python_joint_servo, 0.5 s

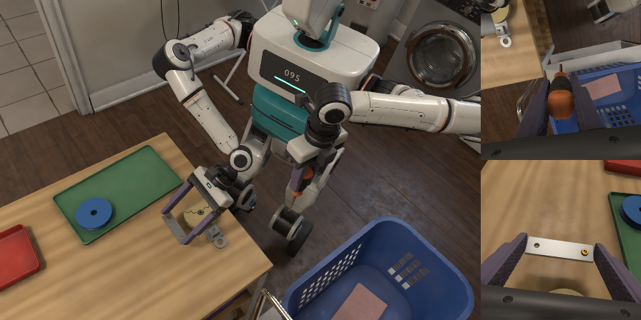R joints 103 3 -123 97 -129 80 125, 580 -53 74, 74 -25 -63, -31 -95 1, 99. L joints 141 40 -115 108 -52 89 127, 387 181 280, 2 0 -100, -93 37 -1, 29. Torso joints 335. Base. Camera 911 290 999, -54 -29 -79, -57 81 9
right.servo_j([1.797, 0.050, -2.155, 1.689, -2.246, 1.395, 2.175])
right.gripper.move(0.099)
left.servo_j([2.461, 0.704, -2.015, 1.878, -0.916, 1.560, 2.212])
left.gripper.move(0.029)
torso.move(0.335)
base.move(0.000, 0.000, 0.000)

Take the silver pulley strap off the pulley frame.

right.servo_j([1.764, 0.025, -2.158, 1.593, -2.256, 1.352, 2.133])
right.gripper.move(0.089)
left.servo_j([2.490, 0.796, -2.010, 1.981, -0.918, 1.591, 2.186])
left.gripper.move(0.000)
